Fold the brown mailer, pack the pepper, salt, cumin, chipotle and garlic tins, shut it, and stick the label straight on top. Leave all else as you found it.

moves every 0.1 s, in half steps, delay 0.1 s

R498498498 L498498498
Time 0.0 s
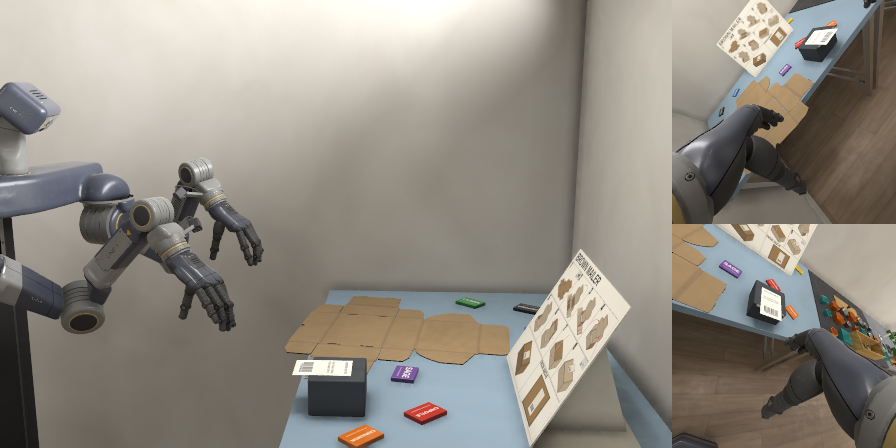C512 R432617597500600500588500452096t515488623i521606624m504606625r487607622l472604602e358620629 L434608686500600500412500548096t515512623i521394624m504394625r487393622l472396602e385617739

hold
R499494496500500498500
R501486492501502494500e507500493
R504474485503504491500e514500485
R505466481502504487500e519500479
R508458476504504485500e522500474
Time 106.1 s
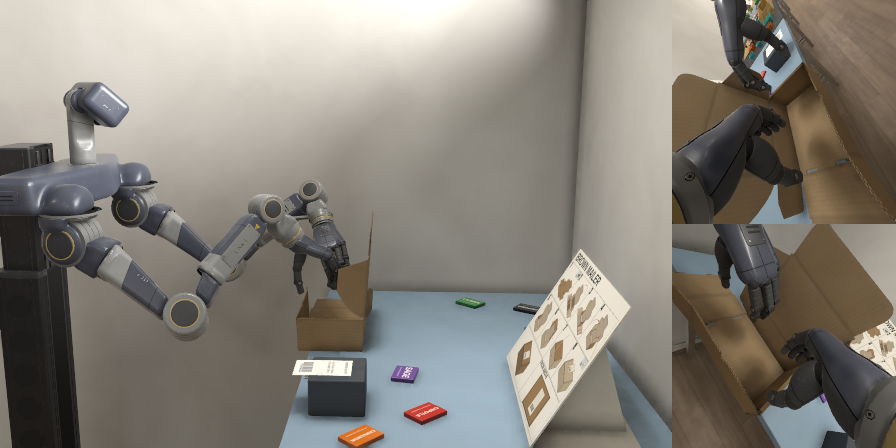C512 R487622669505600501589495545067t515506624i521588625m504588625r488588621l472590609e417622618 L496627709524597499485504599075t515498625i521407626m504409625r488409622l473406607e424625729

R509518529499464504500 L502508532495466505500t500497500i500504500m500505500r500505500l500506502
R511526527499466504500t500495500i500505500m500505500r500505500l500503499 L502508532495466505500i500503500
R513538526499472504500l500502499 L500508533497466505500t500498500i500503500m500503500r500503500
R518562519498484502500t500495500i499505500m501505500r500505500l500504498 L500508533497466505500t500498500i500504500l500501500
R520584513t500496500 L500508533495464505500t500498500
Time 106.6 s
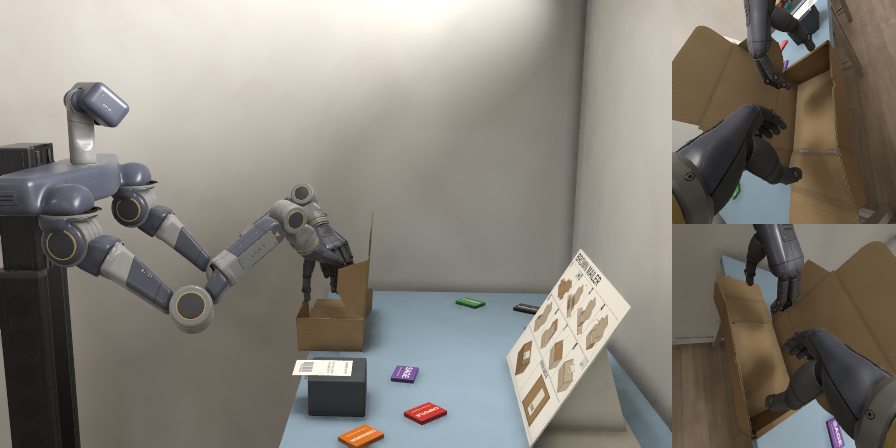C512 R491630677500600500572500570080t515500624i521594626m504595625r488595621l472594607e419621622 L497629718519598502453507588065t515494625i521413626m504415625r488415622l473413610e421629730

R520590509t500495500i500504500m500504500r500504500l500506498 L500508533495464505500t500497500
R517582503e486522502 L501508530495466505500t500500499m500501500
R510566500 L501506530497466505500t500491500i500505500m500503500
R508552499 L500506533497466505500t500498500i500501500m500501500
R502540500 L500506533495466505500t500501500m500499500
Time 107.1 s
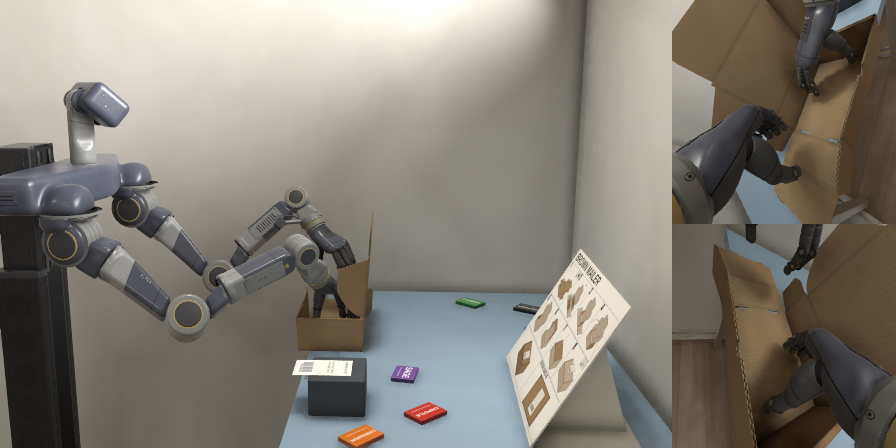C512 R496652678500600500571501570090t515494624i521599625m504599625r487599621l472599605e415627623 L498632727513599503426508567056t515488625i521418626m504417626r488415622l473413610e418633730

R498532500 L500508533495466505500t500503500
R496538499 L500508533497466505500
R496548499t501501500 L503510532497464505500
R495550497m501503502 L505510532495464505500
Rt502504501m501505502 L505512532495466507500e499500492
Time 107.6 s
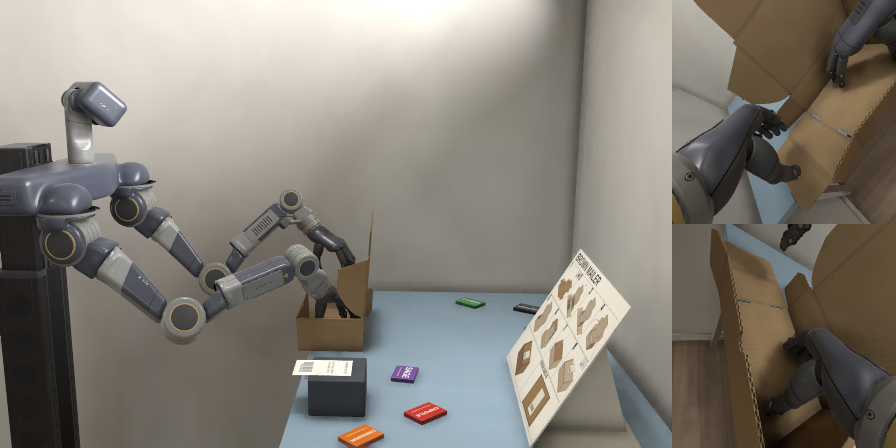C512 R497655679502600500571498570092t514491623i521599626m503596624r487599621l472600605e415628624 L497634736508600502408507539060t515491625i521416626m504416625r488415622l473413610e416635730

Rt502505502 L508510533495466507500
Rt501506502m500507503 L507508529497468505500
Rt501507502m500508503 L503506520498480502500
Rt501508502i499500500m500509503
Rt501508502m500510502
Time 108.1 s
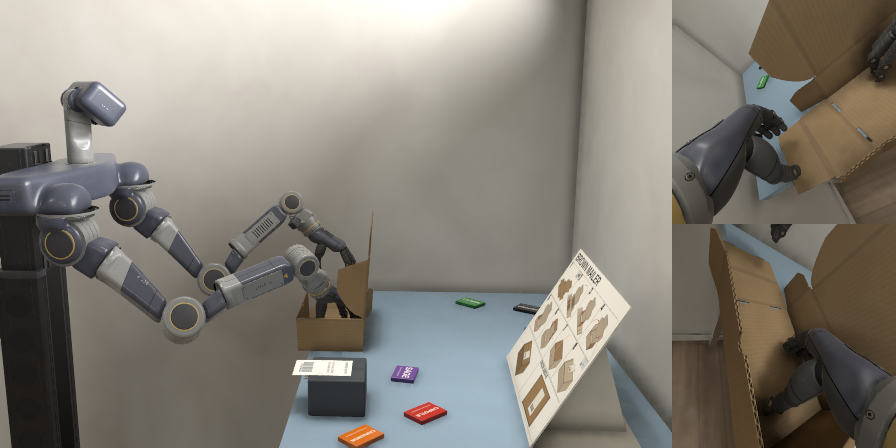C512 R497655679503600501571497570091t515491624i521599626m504595625r487599621l472600605e414628623 L498635743504600499401504514060t515491625i521416626m504416625r488415622l473413610e416635729

Rt501509502m500510502
Rt501509501m500511501
Ri501500500
Rt501509501m499512501 L506504499
Rt501510502 L508504501
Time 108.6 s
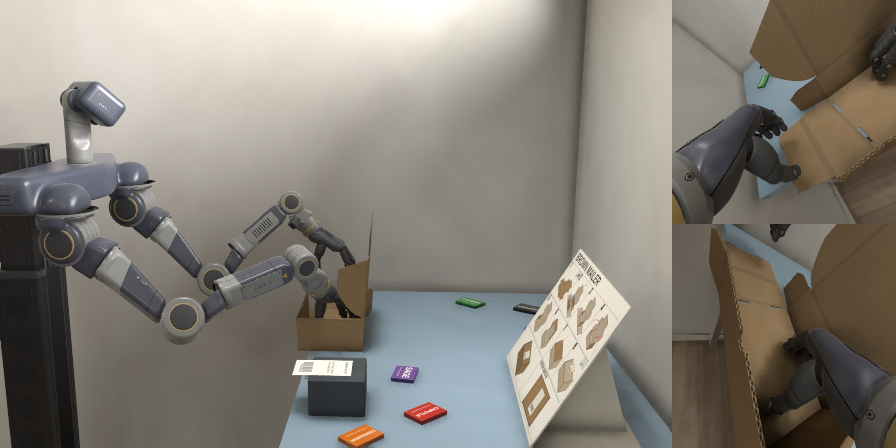C512 R497654678503600501571497570091t515492624i521599626m505597625r487599621l472600605e414628623 L498635743504600499401504515060t515491625i521416626m504416625r488415622l473413610e416635729

Rm499512501 L508504501
Rt501510502
Rt501510502m499513501
Rt501511502
L512510498500498502500
Rm499514500 L541536489501494506500
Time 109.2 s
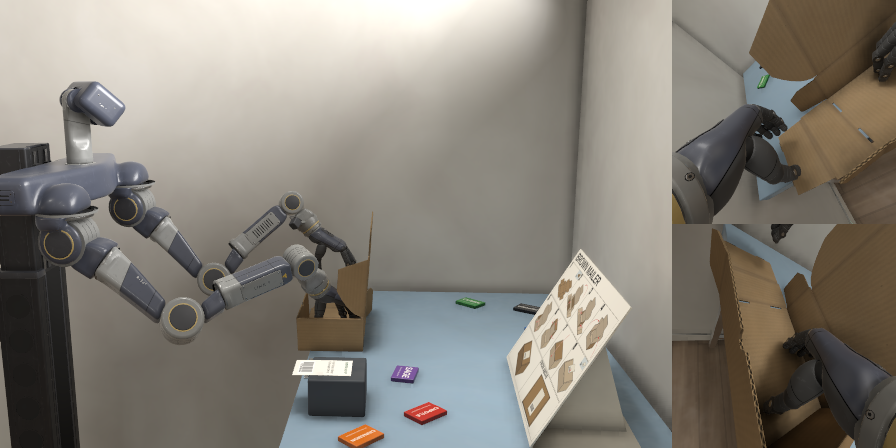C512 R496654678503600501571497570090t515493624i521599626m504598626r487599621l472600605e414628623 L499636743504600500401504514060t515491625i521416626m504416625r488415622l473413610e416634729

R496552499t502511502 L572558481499490508500
Rt502511502 L590560482
L588552479
Rm498514499 L558540460
Rm498515499 L521528444
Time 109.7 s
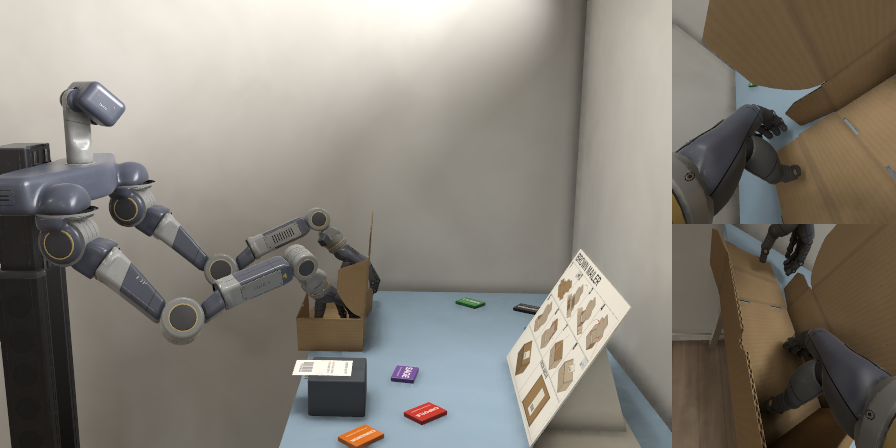C512 R496654678503600501571497570091t515493624i521599626m504600626r487599621l472600605e414628623 L517649736500600499400500510060t515491625i521416626m504416625r488415622l473413610e422627729

L476518455498498498500
Rt502512502 L444512479494498499500
Rm499507500 L431508486488500502500
Rt500509502i500498501m500501501 L433506477484502503500
Rt500512502i499495501m501495501 L445506461484502503500
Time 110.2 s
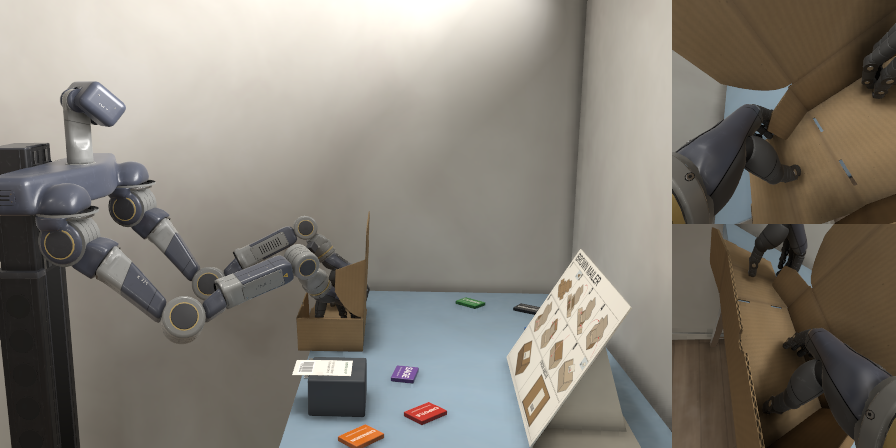C512 R497655678502600500571498570095t515493624i521599626m503607625r487599621l472600605e415627624 L503651727500600492400501509060t515491625i521415626m504416625r488415622l473413610e412638725

Rt500519502i499492501m501493501 L458504446488500502500
Rt501525502i499490501m501492501 L478504433494500501500
Rt501524503i500491501 L498504427498500498500
Rt501521503i500492501m501493501 L515506433499500492500i501501500
Rt501519503i500494501m501494501 L527506443498502490500i501501499
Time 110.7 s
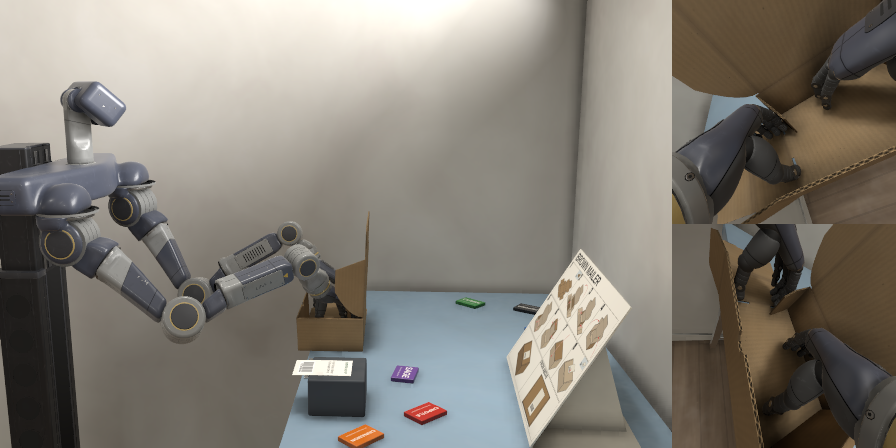C512 R497655679502600501571498570095t515491624i521597626m503605624r487599621l472600605e415627624 L498652710503599486400504509060t515491625i520416626m504416625r488415622l473413610e405642719

Rt501517503 L533504458499502494500
Rt501516503i500495501m501495502 L534502472
Rt501515503 L524502484
Li500499501
Rt500516502 Lm501496500
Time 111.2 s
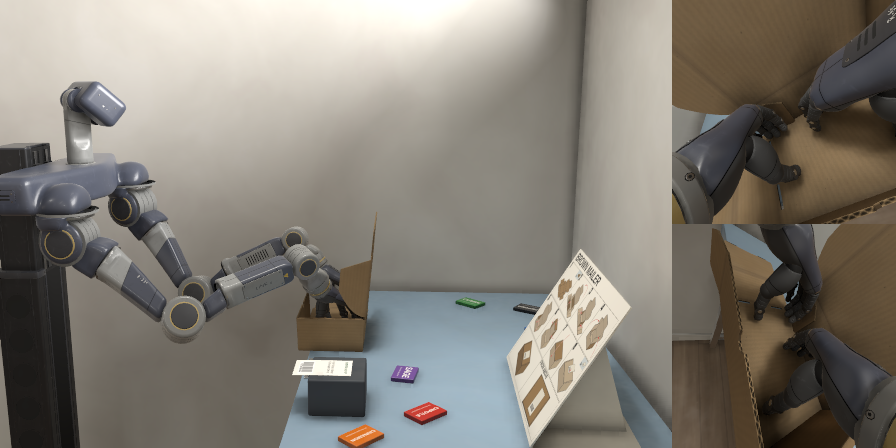C512 R497655679502600500572498570095t515492624i521598626m503605624r487599621l472600605e415627624 L503652703506599485401508509058t515491625i521416625m503419626r488415622l473413610e407640718

Rt501518502i500494501m501494501 L501502504m502495500
Rt501519502i500493501 L481496532502502502500m502494499e490510504
L467490565507500503500
Rt500517503i500494501 L470484586517500507500
Rt500515503i500495501m501495502 L480480595524500512500t500498500i500503500m499503501r500502500l500502500
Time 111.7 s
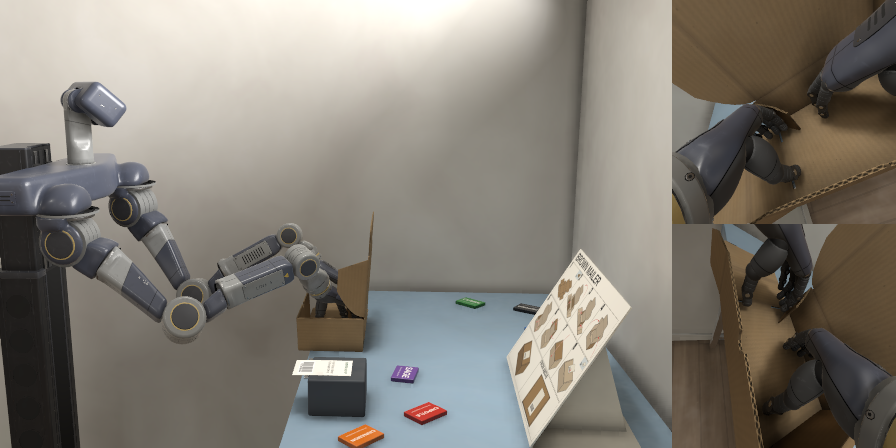C512 R497655679502600500571498570095t515492624i521598625m503606624r487599621l472600605e415627624 L498650715505600491401505509061t515491625i521416626m505413625r488415622l473413610e406642720

Rt500513502i500496501 L478480597518500509500t500492499i500504499m499502500
L469482593509500505500t500497500i500503500m499503501r500504500l500502500
Rt500515502i500495501 L460488586502500500500t500498500i500503500m500505500r500504500l500503500
L453496571499500492500t500498500i500503500m500505500r500505500l500503500
Rt500514503i500496501 L443510544499500480500i500503500m500505500l500503500
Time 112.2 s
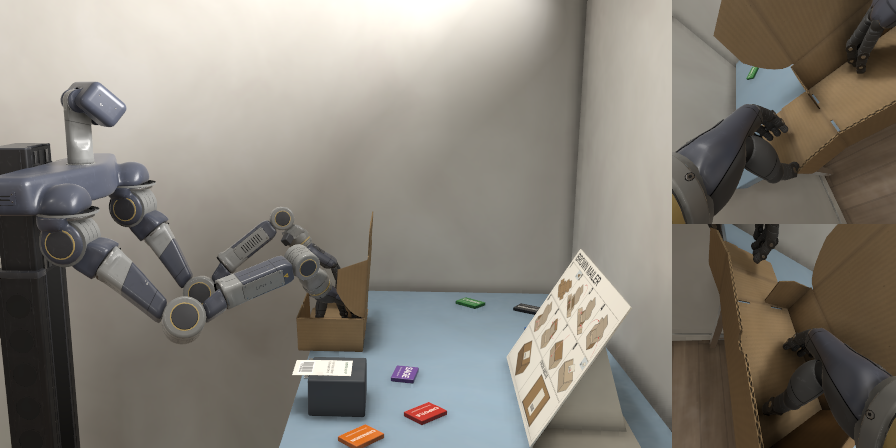C512 R497655679502600501571498570095t515491624i521598626m502605624r487599621l472600605e415628624 L488645739504600499400504509051t515486624i521421625m504419625r488421622l473418610e405644727

L432522520499500470500t500494500i500503500m500501500
Rt500513502 L426528507498500464500t501486498i500507499m500503499
Rt500516502 L429528502496500464500t500496500i500502500m500502500
Rt501519503i500494501m502494501 L445532485496500464500t500505500i500498500m500501500
L466534467496500466500
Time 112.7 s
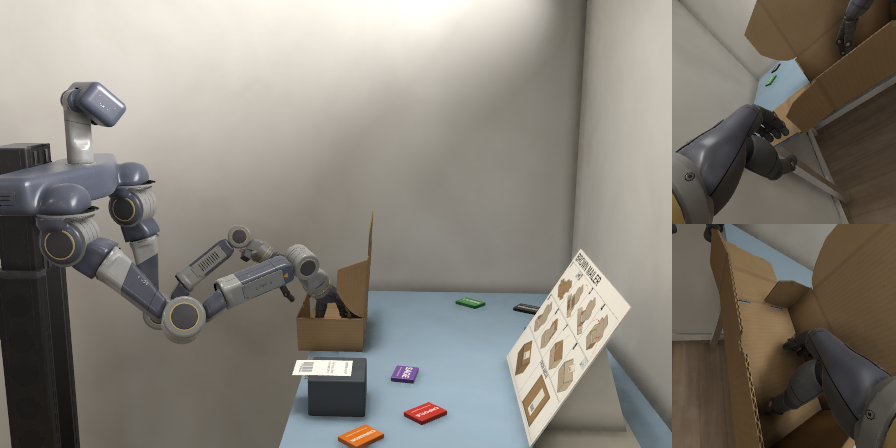C512 R497655679502600500572498570095t515492624i520598626m502605624r487599621l472600605e415628624 L471651741536593497407536508040t515479624i521425625m504423625r488422622l473420610e368658733

Rt501518503 L501532457496502474500
L533526456495502483500
L554514462492504499500
L562500471490506514500
L554490472492506526500
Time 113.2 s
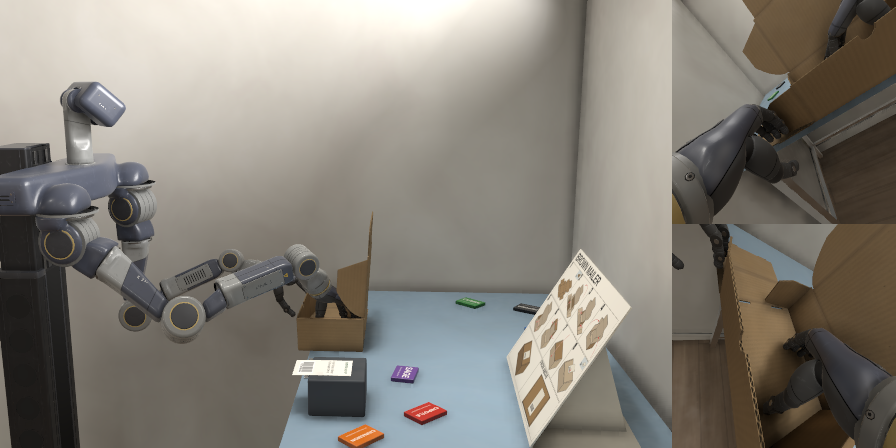C512 R497655679502600500572498570094t514492624i520598626m503604624r487599621l472600605e415627624 L478655731544589490411545508045t515484624i521424625m504423625r488422622l473420610e366659734

L539488479495504529500
Rt501517502 L522492488497502519500
Ri500494501 Li500498500
Rt501516503
Ri500495501
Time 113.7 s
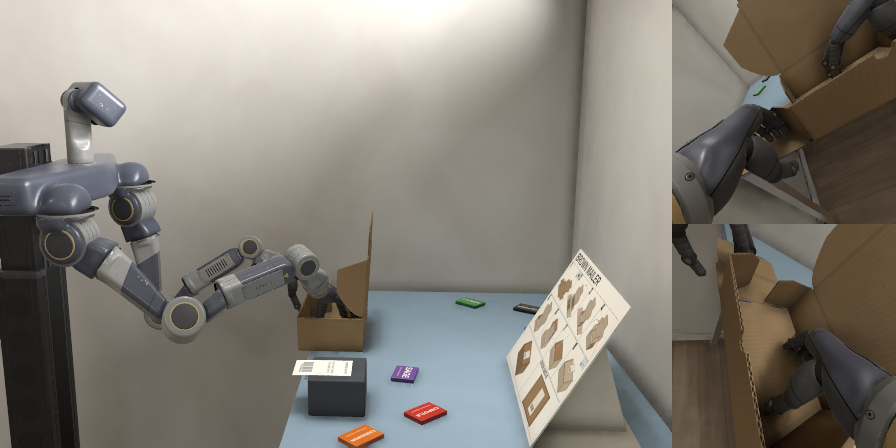C512 R497655679502600500571498570094t515492624i520598626m503604624r487599621l472600605e415627624 L483654728531594487406532509046t515484624i521424625m504423625r488422622l473420610e379656730

Rt501514503m501496502 Li500498500
L507500495500500510500i500498501
Rt501517502i500494501m501495501 L514494485498500525500
Rt501519502i500493501 L519490480498500535500
Rt501520502m501494501 L521488480498502537500i500498500e587460473
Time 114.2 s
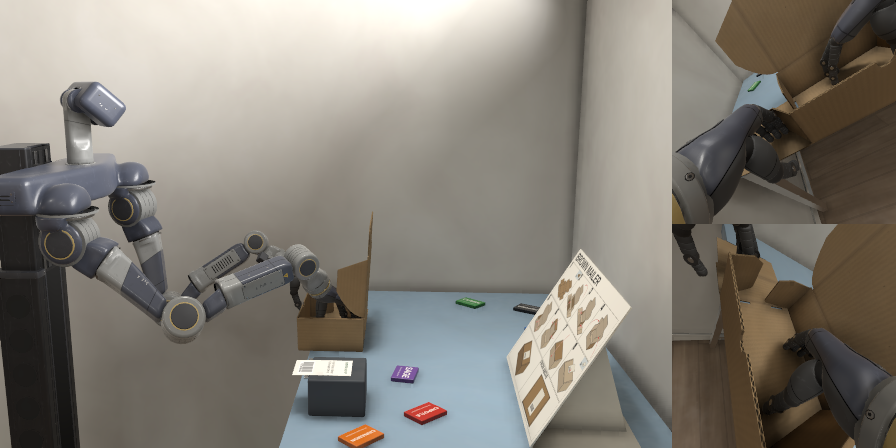C512 R497655679502600500571498570094t514492624i520598626m503604624r487599621l472600605e415627624 L484652725516598486402518509046t515484624i521423626m504423625r488422622l473420610e389653727

Rt501519502 L518488475498502537500
Rt501517503i500494501m501495502 L516490463498500537500t500499500i501500500m500501500r500501500l500499500
Rt501515503i500495501 L511492459499500531500t500497500i500503499l500502500
Rt501514503i500496501m501496502 L505496459498500523500t500492499i500506499m500502500r500504500l500505500
Rt501513502 L499500462498500513500t501483497i500510498m500504499
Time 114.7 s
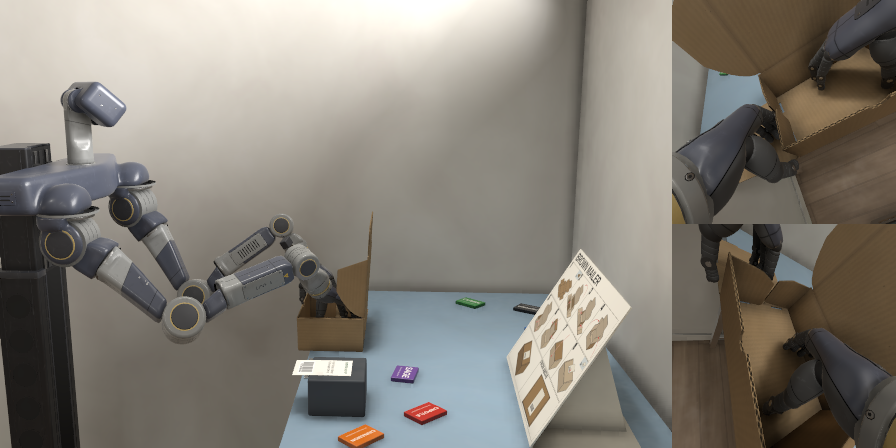C512 R497655679502600501571498570094t515492624i520597626m503604624r487599621l472600605e415628624 L486650716487598484401488509041t515480624i521425625m504424625r488424622l473422610e406642721

Rt501515502m501496501 L496500466t502473493i500515497m500508498r500505500l500505500
Rt501517502i500495500 L495500472t503474492i500514497m500507498r500504500l500504500
Ri500495501 L496502478t505472490i500513497m500506499
Rt501516503 L501502482t507475490i500508498
Rt501513502i501496501 L501502484t507475491i500509498m500507499r500506500l500506500
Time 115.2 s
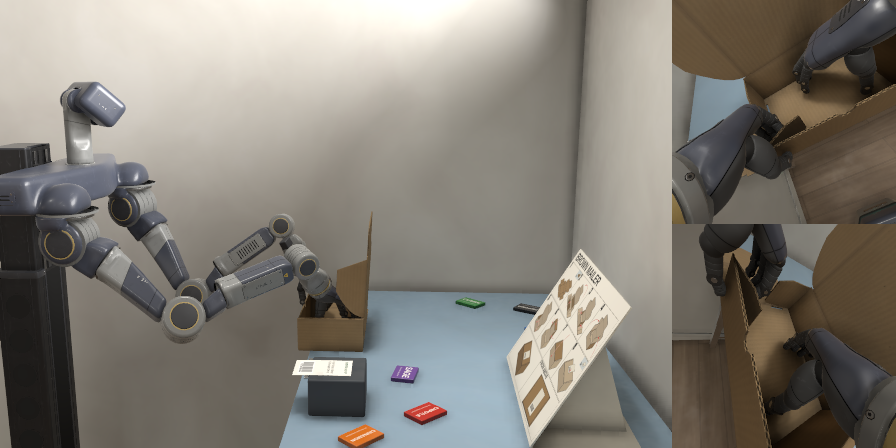C512 R497655679502600500572498570094t514492624i520598626m502605624r487599621l472600605e415627624 L483650710485598484401486509013t512465621i521441622m504433623r488430622l473427610e404643719

Rt501511502m502496501 L503502483t508476491i500507498
Rt501512502 L504502485t508477491i500507498m500507499r500507500l500507500
L502502486t508477490i500506498
Rt501511502i501497500 L501502484500502500500t508478491i499508498m500504500r500505500l500505500
Rt501510502 L501502482t508481493r500504500l500504500
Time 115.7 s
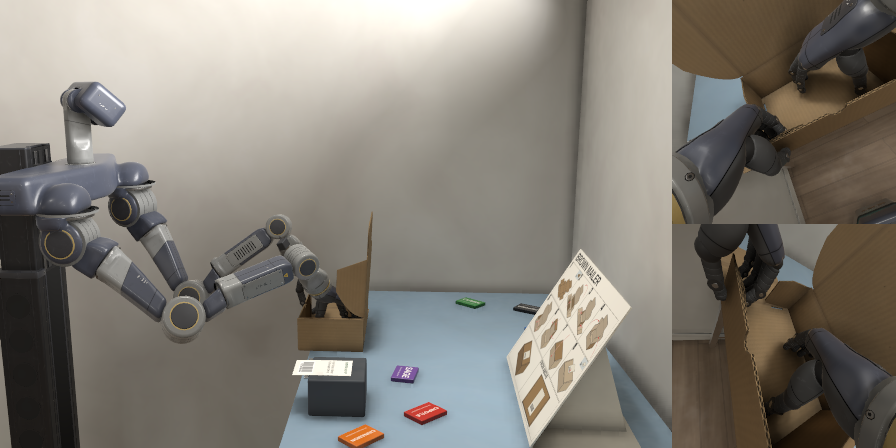C512 R497655679502600500572498570094t514492624i520598626m502604624r487599621l472600605e415628624 L481650709485598484401486508003t511460621i520443623m504442622r488438622l472436610e403643719

L503504483t508487496i500507499m500501501
Rt501509502i501499501 L504506487500496500500t504494498i501503499r499500500l500500499
Rt501508502m501498502 L507508493502486500500t499498499i501502499m500501499r500499500l500499500
Rt501506501i501500500m501498501 L508508499504478499500t499499499i500500499m500500499r500497500l500497500
Rt501507501 L509510503504474499500t500497499i500501499m500501499r500499500l500499501
